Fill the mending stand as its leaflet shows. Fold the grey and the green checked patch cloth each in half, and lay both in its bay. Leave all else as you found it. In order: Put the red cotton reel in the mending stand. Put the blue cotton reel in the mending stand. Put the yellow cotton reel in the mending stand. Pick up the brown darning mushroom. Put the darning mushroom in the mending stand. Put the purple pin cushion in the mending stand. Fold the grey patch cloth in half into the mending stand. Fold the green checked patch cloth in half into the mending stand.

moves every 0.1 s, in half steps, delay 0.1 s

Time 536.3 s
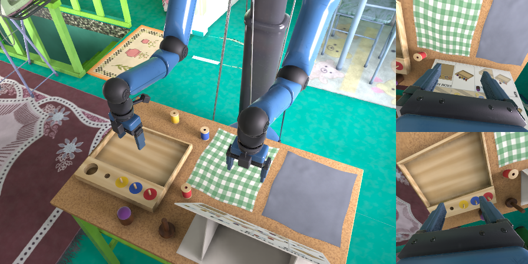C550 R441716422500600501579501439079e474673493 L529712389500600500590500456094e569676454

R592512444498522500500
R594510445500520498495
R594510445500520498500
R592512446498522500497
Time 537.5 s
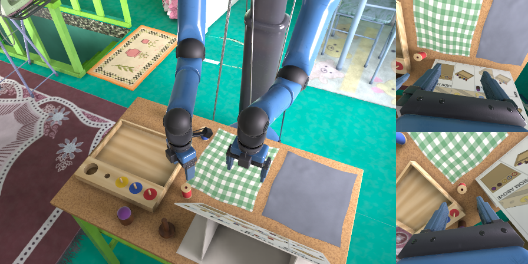C550 R480721399500600500556500417067e488666479 L529712389500600500590500456094e569676454

hold
R500504500 L500504500
R500516500e500516500 L500516500e500516500
R500532500e500534500 L500532500e500534500
R500544502e500544500 L500544500e500544500
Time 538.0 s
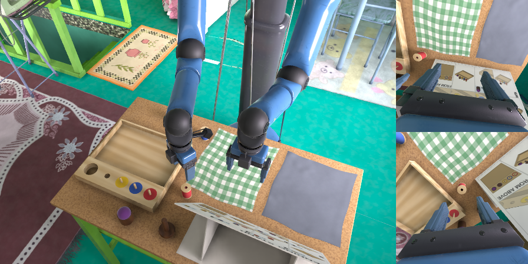C550 R480724399500600500557500418067e488670479 L529715389500600500590500456094e569680454

R500552500e500542500 L500552500e502544502
R500548500e500540500 L500548500e502542502
R500538500e500540500 L500538500e500540500
R500536500e500540500 L500536500e500540500
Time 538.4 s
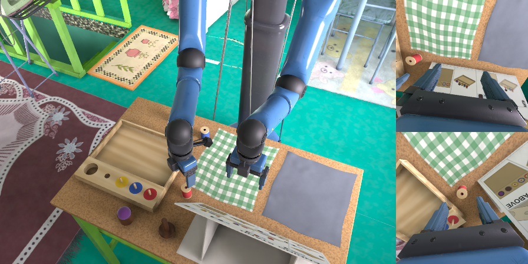C550 R480735399500600500557500418067e488679479 L529725389500600500590500456094e569689454

R500540502e500540500 L500540502e500540500
R500540500e500540500 L500540502e500540500
R500536500e500540500 L500536500e500540500
R500526500e500540500 L500526500e498540498
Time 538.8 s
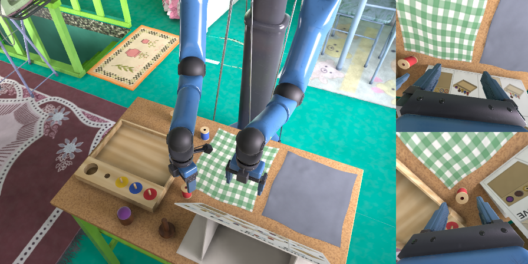C550 R480744399500600500557500418067e488688479 L529734389500600500590500456094e569698454

R500512500e500524500 L502512500e498524498
hold
L500498500
hold
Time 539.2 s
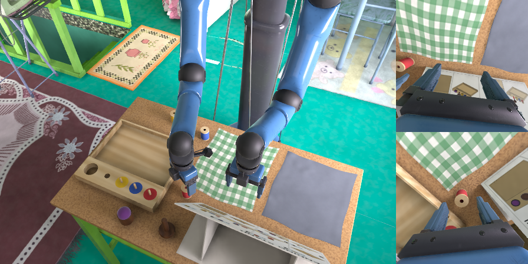C550 R480746399500600500557500418067e487691479 L529736389500600500590500456094e569701454

hold
R500518502500500500496
R500538502500500498492
R500550502
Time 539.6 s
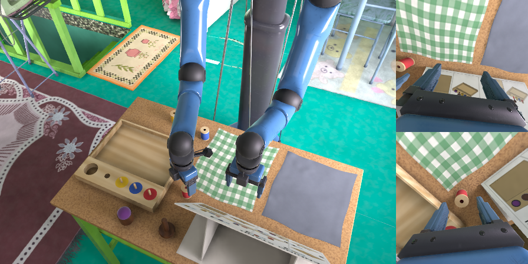C550 R480749399500600500557500418067e487691479 L529736389500600500590500456094e569701454

R500550500
R502542502
R502530500
R500516500
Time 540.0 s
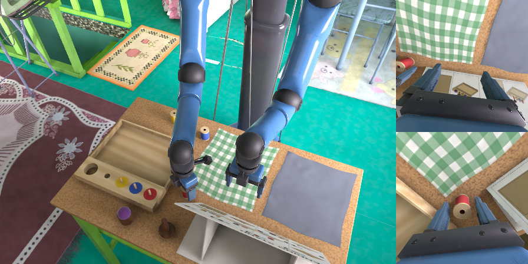C550 R480759400501600500557500418059e487690478 L529736389500600500590500456094e569701454

R500504500
hold
R500500502500502500460
R500500502500502500460
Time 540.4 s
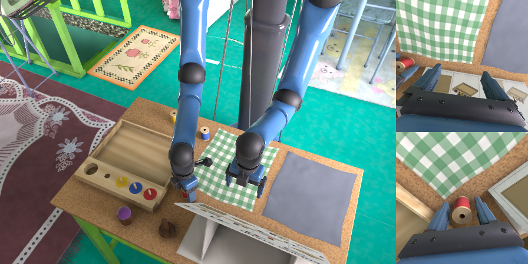C550 R480760400501600500556500417059e487690478 L529737389500600500590500456094e569701454

R500500500500500500460
hold
R500500500500500500460
R500498500500500500461
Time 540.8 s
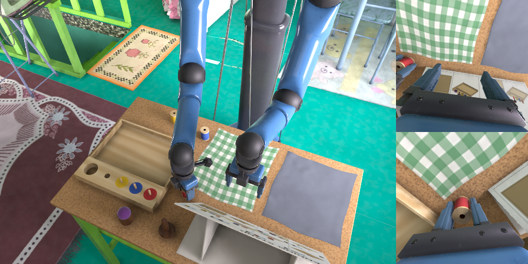C550 R480760400501600500556500417035e487690478 L529737389500600500590500456094e569701454

hold
hold
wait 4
R498472502
R490444500
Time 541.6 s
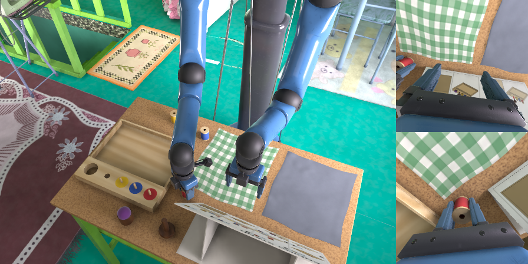C550 R480758399501600500556500417035e487691479 L529737389500600500590500456094e569701454

R464430497
R438426492
R418432490
R410440489
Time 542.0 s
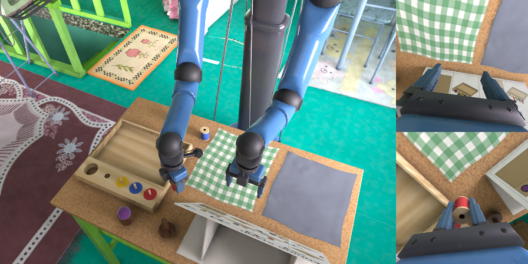C550 R467742398501600500556500417035e482688477 L529736389500600500590500456094e569701454

R409442488
R412448489
R438484494
R468518498500500502500
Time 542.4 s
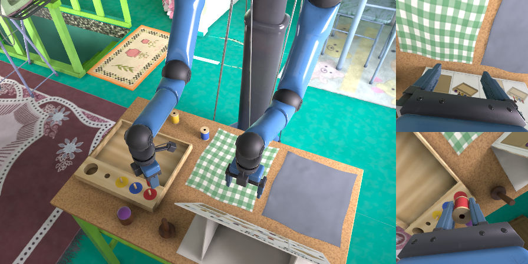C550 R450734396501600500556500417035e473682472 L529737389500600500590500456094e569701454

R490520500
R498506500
hold
hold
R498518498
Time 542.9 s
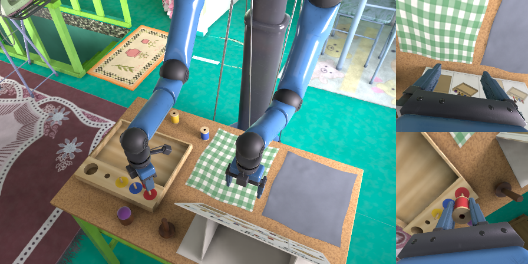C550 R448736396500600500556500417035e473682472 L529737389500600500590500456094e569701454

R496536497
R498536498
R498528500
R500522500
